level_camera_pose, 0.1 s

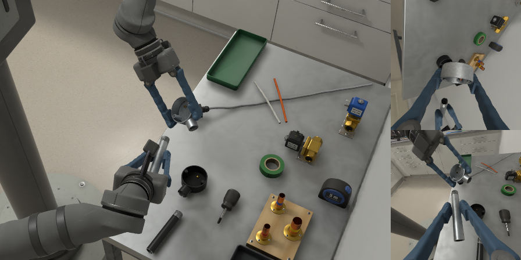R -48 950 651, 20 52 83, 97 0 -24, 18. L 7 965 781, 47 73 -50, 78 -61 -15, 60. Camera 1118, 3 79 61, 100 -4 0
R488738413520552583597500476018 L502741445547573450578439485060

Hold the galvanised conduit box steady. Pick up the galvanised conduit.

R489737415520552583597500476000 L500740445542569441568433470050
